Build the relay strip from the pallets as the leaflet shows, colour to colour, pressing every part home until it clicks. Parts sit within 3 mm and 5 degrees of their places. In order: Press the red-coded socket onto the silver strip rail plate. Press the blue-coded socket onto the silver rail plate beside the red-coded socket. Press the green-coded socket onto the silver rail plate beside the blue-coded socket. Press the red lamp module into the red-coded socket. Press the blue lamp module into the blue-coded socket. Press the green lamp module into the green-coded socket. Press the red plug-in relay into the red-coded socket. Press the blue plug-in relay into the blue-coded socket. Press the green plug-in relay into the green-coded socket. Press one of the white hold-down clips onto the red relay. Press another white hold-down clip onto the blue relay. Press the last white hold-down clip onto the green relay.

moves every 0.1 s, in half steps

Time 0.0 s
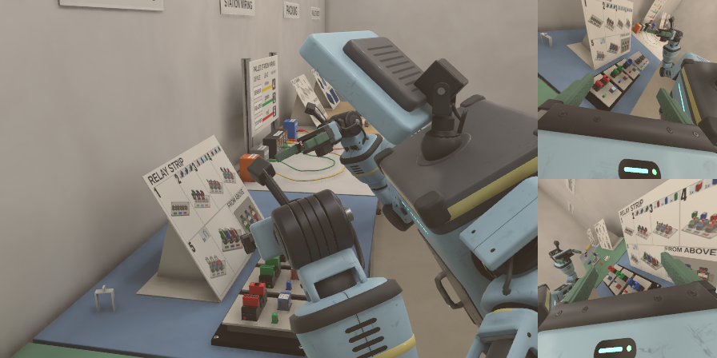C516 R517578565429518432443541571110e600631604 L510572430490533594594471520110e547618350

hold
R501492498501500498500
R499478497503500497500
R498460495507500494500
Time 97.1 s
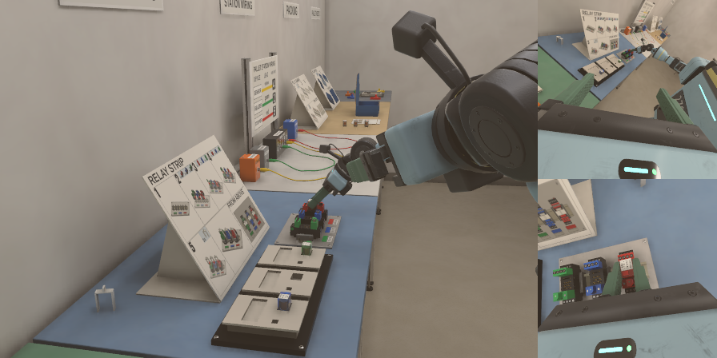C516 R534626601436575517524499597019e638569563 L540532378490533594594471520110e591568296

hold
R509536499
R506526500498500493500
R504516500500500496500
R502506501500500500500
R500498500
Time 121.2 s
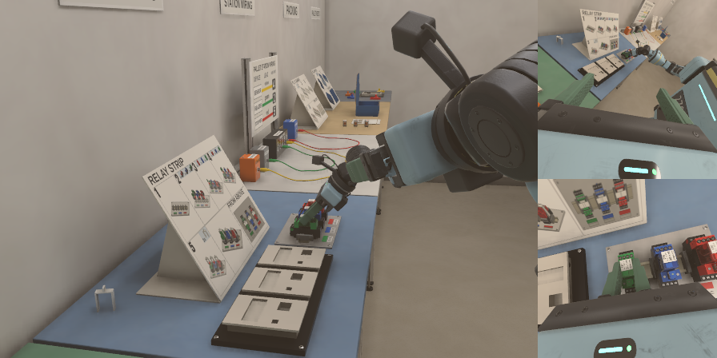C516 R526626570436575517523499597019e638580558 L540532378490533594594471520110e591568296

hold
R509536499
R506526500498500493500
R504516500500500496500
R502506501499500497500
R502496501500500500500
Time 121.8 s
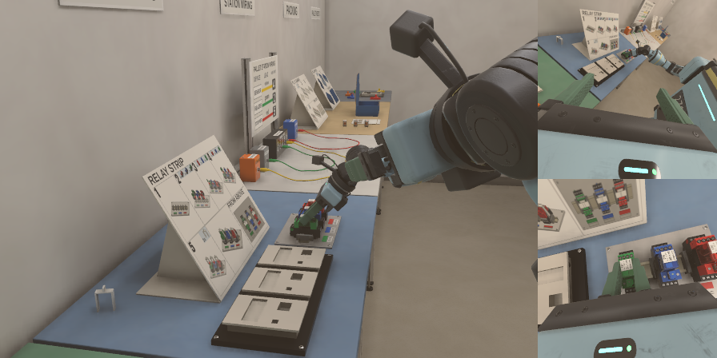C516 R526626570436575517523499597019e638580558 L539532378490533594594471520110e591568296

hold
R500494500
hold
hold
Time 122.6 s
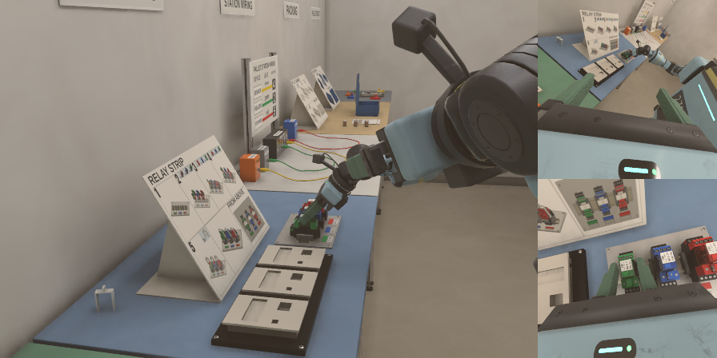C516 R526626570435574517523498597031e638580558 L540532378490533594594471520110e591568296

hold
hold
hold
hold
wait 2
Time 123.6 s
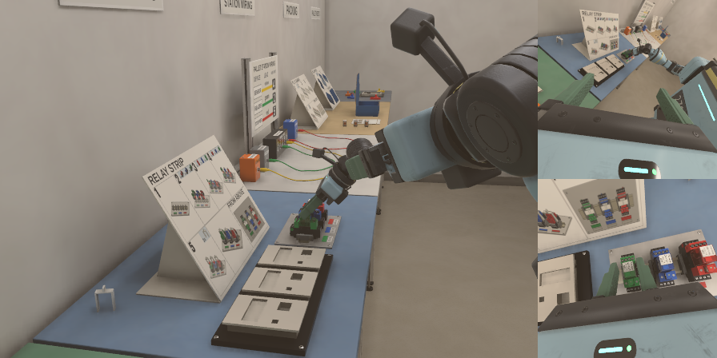C516 R526620570435574517524498597031e638578559 L539532378490533594594471520110e591568296

R500448500
R500450500
R500458500
R500472500
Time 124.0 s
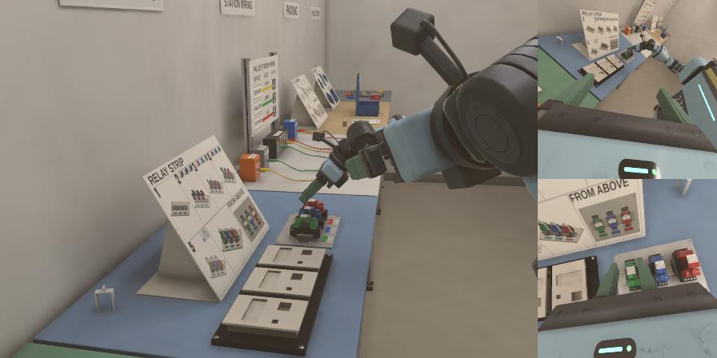C516 R526610570436575517524498597031e638574561 L539532378490533594594471520110e591568296

R500486500
R500496500
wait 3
B501497500
B502492500
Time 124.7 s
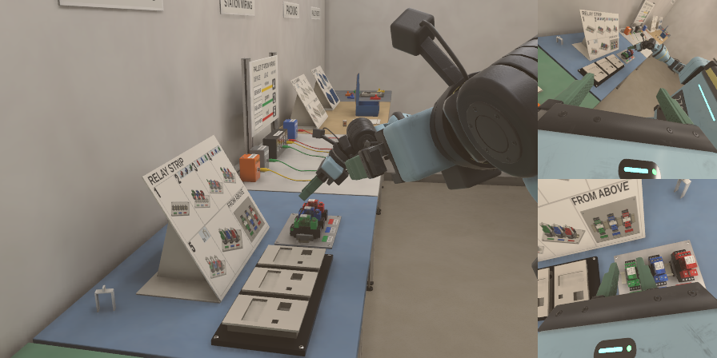C516 R526609570435574517524498597031e638573562 L539532378490533594594471520110e591568297

B502487500
B503484500
B504480500
B505476500
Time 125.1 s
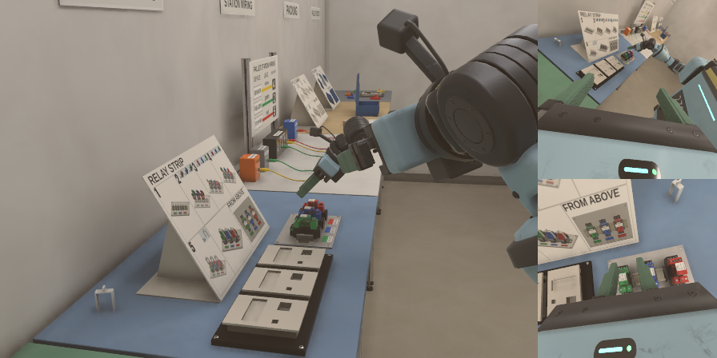C516 R525609577435574517524498597031e637573569 L538532385490533594594471520110e589568304

B506473501
B507471501
B507469500
B507467500
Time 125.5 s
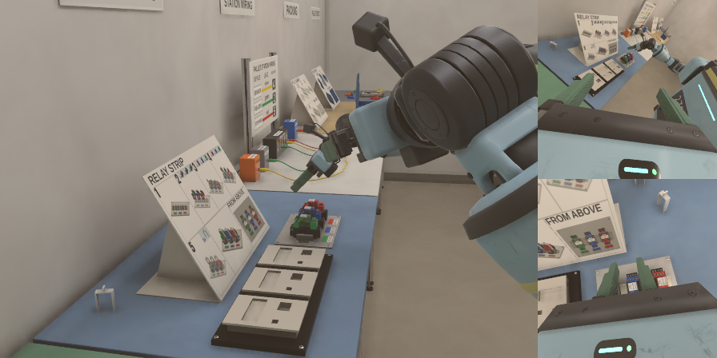C516 R522609588436575517523498597031e633573581 L535532396490533594594471520110e587568316

B508465500
B508463500
B508463500
B508463501
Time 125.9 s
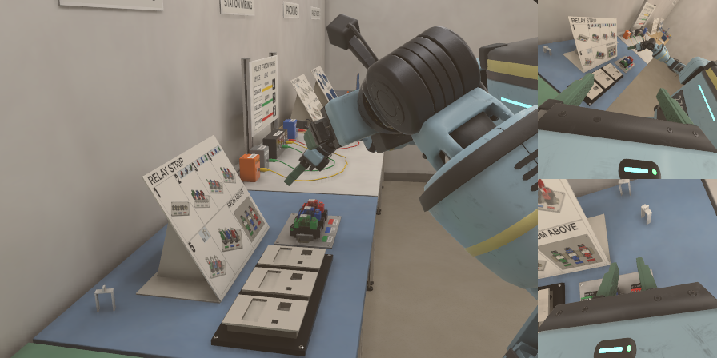C516 R517609606436575517523498597031e630573597 L531532414490534594594471520110e583568332

B508463501
B508464500
B508465500
B507466500
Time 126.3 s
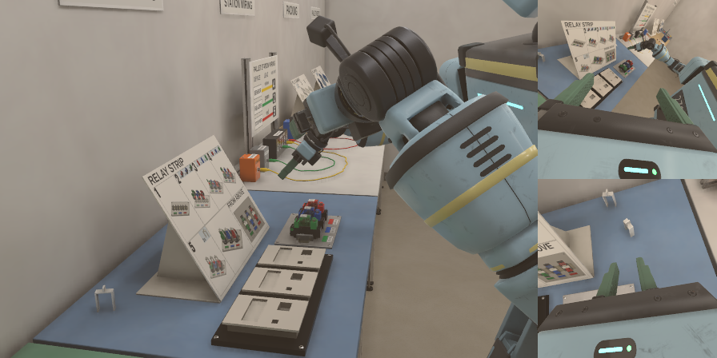C516 R513609622435575517523498597031e626573613 L527532430490534594594471521110e579568348

B507469501
B506471501
B505474500
B505477500
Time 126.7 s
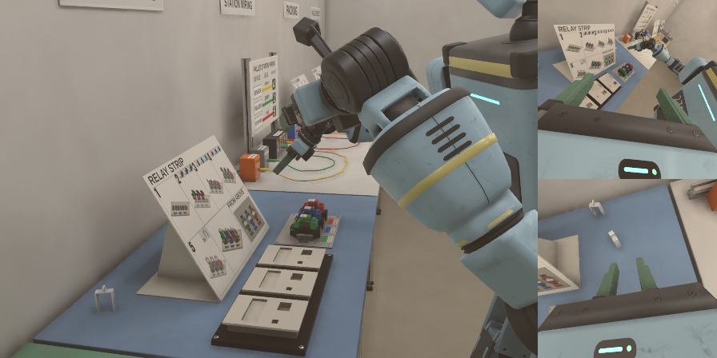C516 R510609635435575517523498597031e622573627 L524532443490534594593471521110e576568361

B505481500
B504485500
B502489500
B501493500
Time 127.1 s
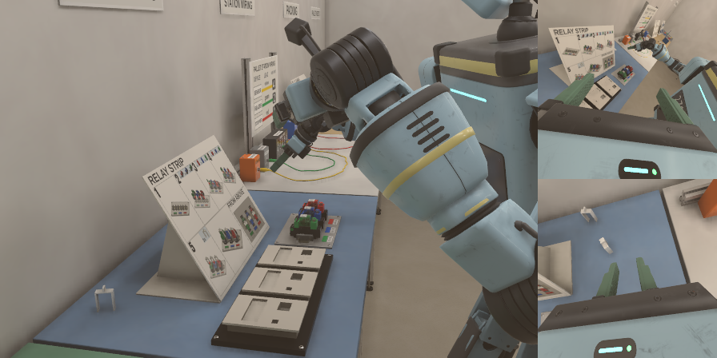C516 R508609642436575517523498597031e621573634 L522532450490534594593471521110e575568368

B501496500
hold
hold
hold
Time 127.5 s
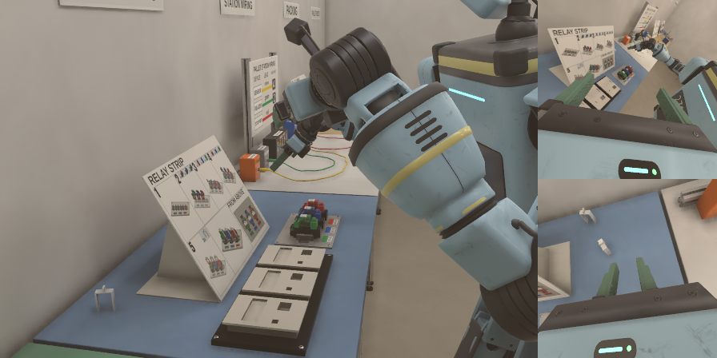C516 R508609643435575517523498597031e620573634 L522532451490534594593471521110e574568369

hold
hold
hold
hold
hold
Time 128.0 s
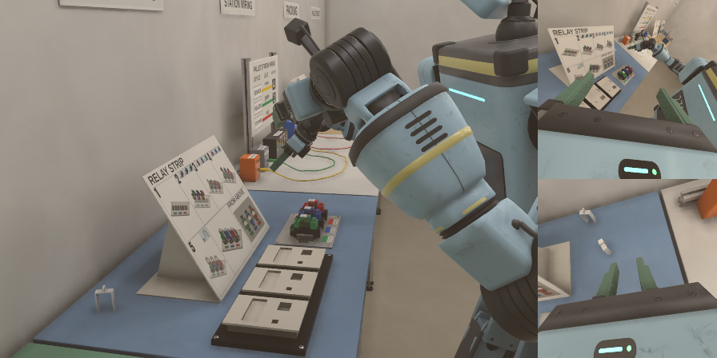C516 R508609643435575517523498597031e620573635 L522532451490534594593471521110e574568369

R487502495500496500510
R471504486499488502500
R451504478499480502500
R434508472499474502500
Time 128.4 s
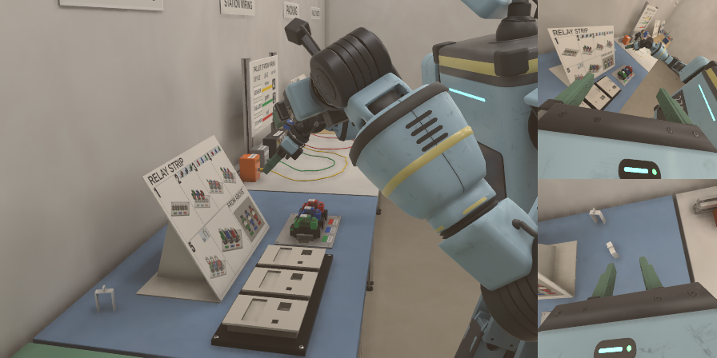C516 R500610639433574509512499599041e615571635 L522532451490534594593471521110e574568369

R423508467499470504500
R420514464499468504500
R429526468500472504500
R444538474500478504500
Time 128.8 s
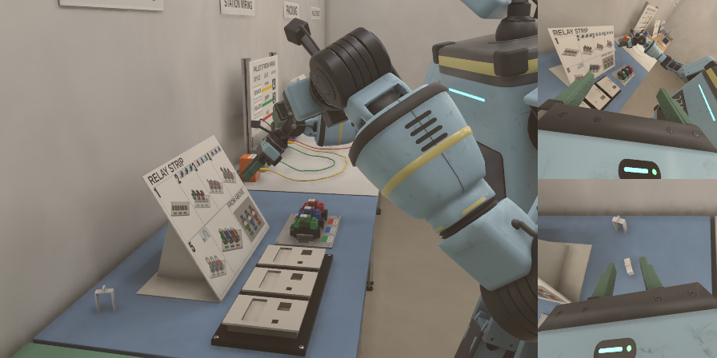C516 R484615632431572493490500599041e599577630 L522532451490534594593471521110e574568369

R468540483499486502500
R486534492
R498520499
hold
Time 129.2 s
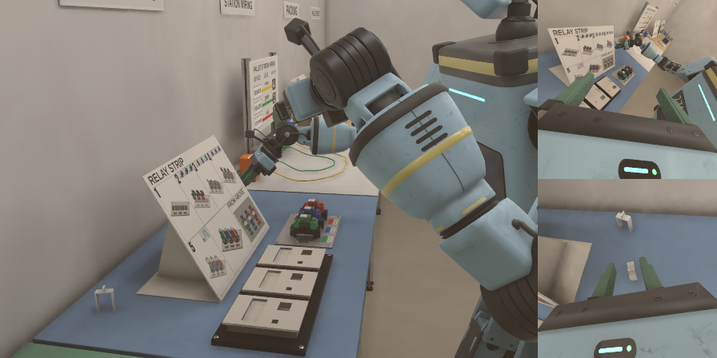C516 R481621630431572490486500599041e595581626 L522532451490534594593471521110e574568369

hold
R500500500
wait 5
R499500502
hold
hold
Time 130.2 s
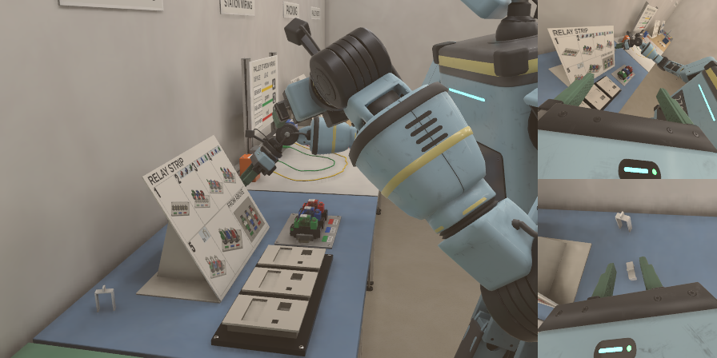C516 R480621631431572490486500599041e595581626 L522532451490534594593471521110e574568369

hold
R496512500
R490526503
R493530502
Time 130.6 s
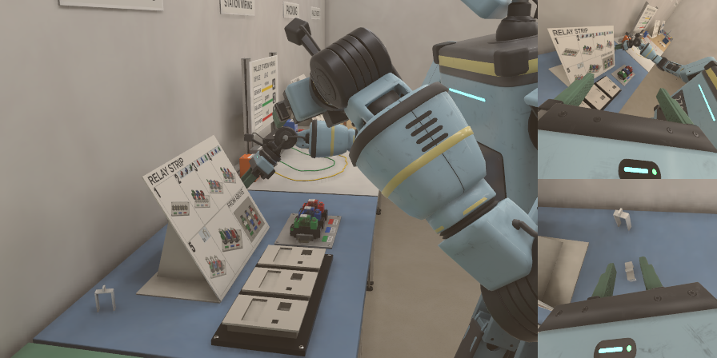C516 R479624631432572490486500599041e593582625 L522532451490534594593471521110e574568369

R497526501
R500516500
hold
R500500500
R500500500500498500460
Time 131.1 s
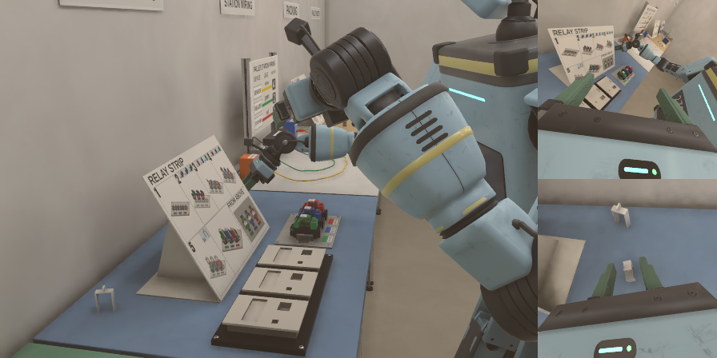C516 R479627631431572490486500599041e593584624 L522532451490534594593471521110e574568369

R500500500500498500460
R500500500500500500462
hold
R500500500
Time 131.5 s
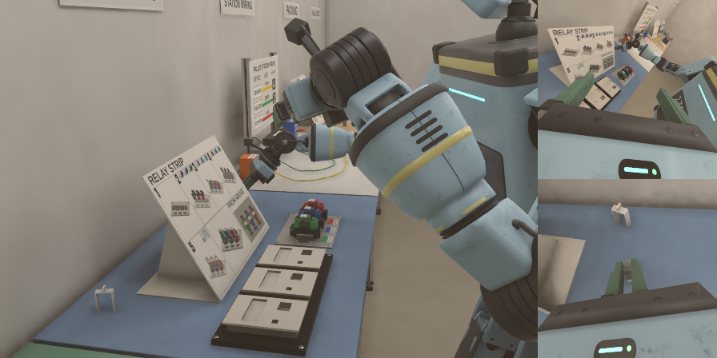C516 R479627631431572490485500599013e593584624 L522532451490534594593471521110e574568369

hold
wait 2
R500484500
R500464500
R503448499e505486510
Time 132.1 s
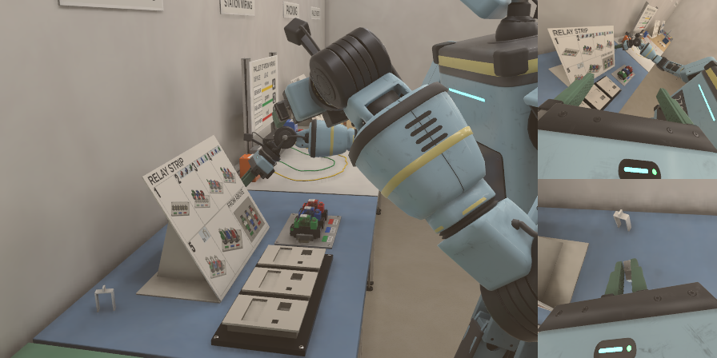C516 R479623631431572490485500599013e593582625 L522532451490534594593471521110e574568369

R506442496500496500500
R514436493500490500500
R522432487500486500500
R537446478500478500500
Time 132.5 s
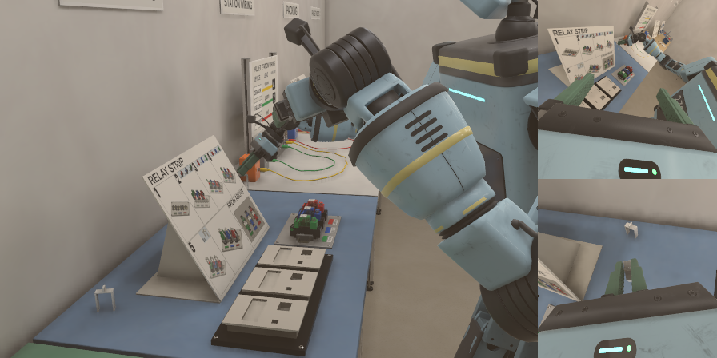C516 R483608629432572484477500597013e596577629 L522532451490533594593471521110e574568369

R549462470500468500500
R555480464500464500500
R558492463500462500500
R560500463500462500500e537492510
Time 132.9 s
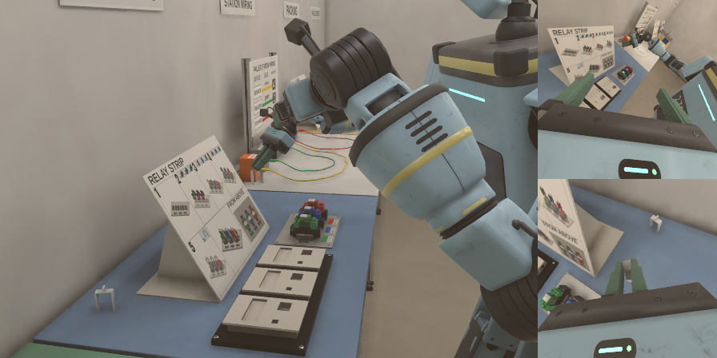C516 R495604621439572467452499588013e605571634 L522532451490533594593471521110e574568369

R561500464498462499500
R563500465499460497500
R563502465501460498500
R561500464500462500500
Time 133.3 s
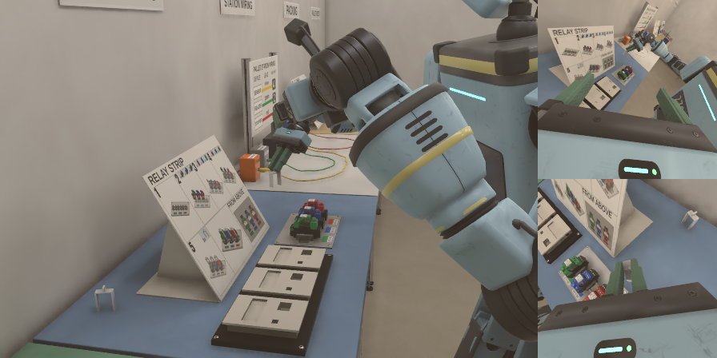C516 R509603613451572451429500570013e612570635 L522532451490533594593471521110e574568369

R563500465500462500500
R563500465500460500500
R563500467501462498500
R562502469501464498500
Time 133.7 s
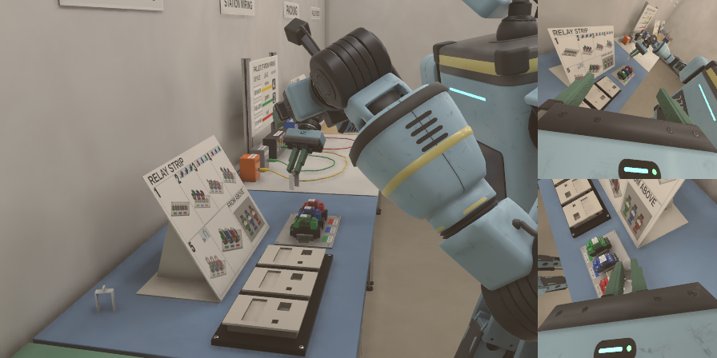C516 R521603606465572440413499550013e617570636 L522532451490533594593471521110e574568369

R559502470500464500500
R556504473498466499500
R548510476498472499500
R530520484500482500500
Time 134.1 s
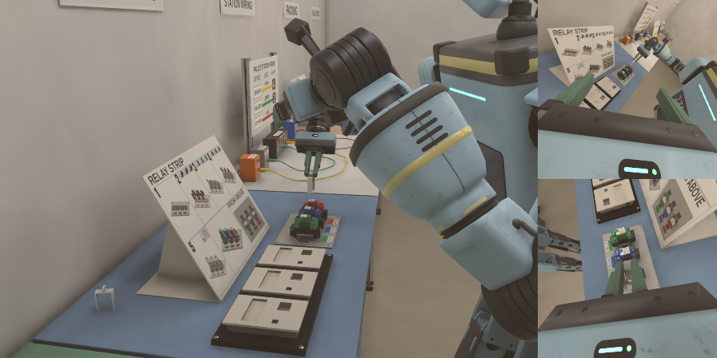C516 R533604600481572433404500527013e620571635 L522532451490533594593471521110e574568369

R511528494
R503520499501498498500
hold
hold
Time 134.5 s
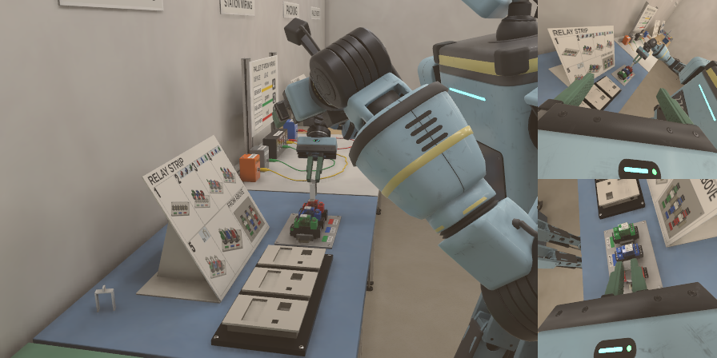C516 R535607599484572433403500524013e621572635 L522532451490534594593471521110e574568369

hold
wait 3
R499510497497500501500
R499520497497498501500
R499528497
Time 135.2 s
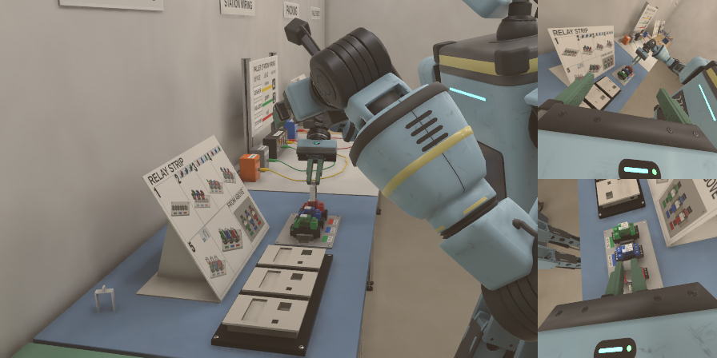C516 R535610599484571432403500523013e620574634 L522532451490534594593471521110e574568369

R498532499
R499528502
R500522500
R500514500
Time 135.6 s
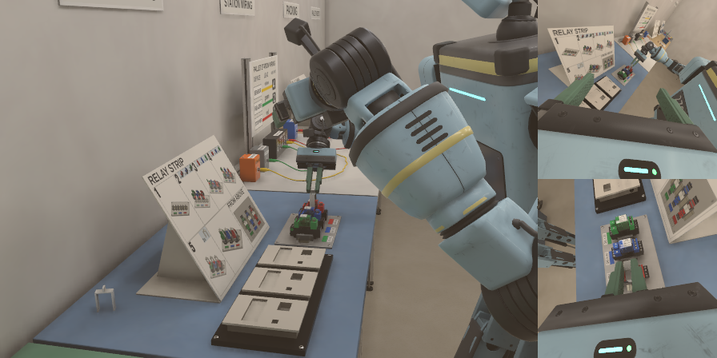C516 R535616599484571432403500523013e620576633 L522532451490534594593471521110e574568369

hold
hold
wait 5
R501502498
R501506498
